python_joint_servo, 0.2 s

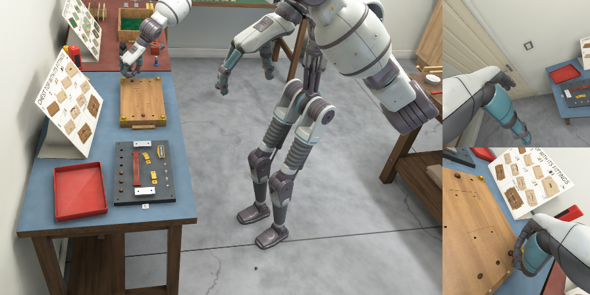R joints 52 81 -70 100 55 -31 22, 590 -564 871, 1 -14 -99, 98 20 -1, 0, tips 24 48 134, 28 66 136, 9 54 92. L joints 90 65 -42 103 73 -98 29, 646 427 1415, 0 0 -100, -100 0 0, 119, tips 21 14 152, 30 -130 154, 6 -130 154. Torso joints 555. Base. Camera 1181 1108 1906, -45 -63 -64, -86 51 10
right.servo_j([0.904, 1.416, -1.223, 1.740, 0.953, -0.533, 0.391])
right.gripper.move(0.000)
right.move_thumb(0.024, 0.048, 0.134)
right.move_index(0.028, 0.066, 0.136)
right.move_middle(0.009, 0.054, 0.092)
left.servo_j([1.572, 1.128, -0.725, 1.803, 1.279, -1.715, 0.512])
left.gripper.move(0.119)
left.move_thumb(0.021, 0.014, 0.152)
left.move_index(0.030, -0.130, 0.154)
left.move_middle(0.006, -0.130, 0.154)
torso.move(0.555)
base.move(0.000, 0.000, 0.000)

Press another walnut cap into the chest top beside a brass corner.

right.servo_j([0.902, 1.418, -1.233, 1.689, 1.158, -0.460, 0.275])
right.move_thumb(0.024, 0.049, 0.133)
right.move_index(0.028, 0.063, 0.135)
right.move_middle(0.009, 0.054, 0.091)
